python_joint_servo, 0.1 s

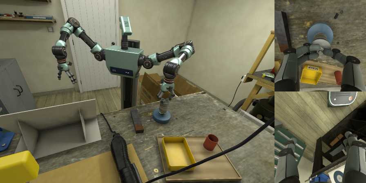R joints -9 140 119 -48 59 112, 411 -361 146, 0 0 -100, 0 100 0, 126, tips 0 -75 146, 12 74 147, -12 74 147. L joints -3 119 112 -64 77 143, 410 440 149, -1 0 -100, -56 83 0, 7, tips 0 15 129, 12 -8 130, -12 -10 131. Torso joints 639. Base. Camera 1131 444 636, -82 -23 -52, -30 95 6
right.servo_j([-0.164, 2.441, 2.082, -0.833, 1.034, 1.946])
right.gripper.move(0.126)
right.move_thumb(0.000, -0.075, 0.146)
right.move_index(0.012, 0.074, 0.147)
right.move_middle(-0.012, 0.074, 0.147)
left.servo_j([-0.049, 2.078, 1.950, -1.109, 1.349, 2.501])
left.gripper.move(0.007)
left.move_thumb(0.000, 0.015, 0.129)
left.move_index(0.012, -0.008, 0.130)
left.move_middle(-0.012, -0.010, 0.131)
torso.move(0.639)
base.move(0.000, 0.000, 0.000)

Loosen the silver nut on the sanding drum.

left.servo_j([-0.049, 2.081, 1.954, -1.113, 1.343, 2.871])
left.gripper.move(0.000)
left.move_thumb(0.000, 0.014, 0.129)
left.move_index(0.012, -0.007, 0.130)
left.move_middle(-0.012, -0.009, 0.131)
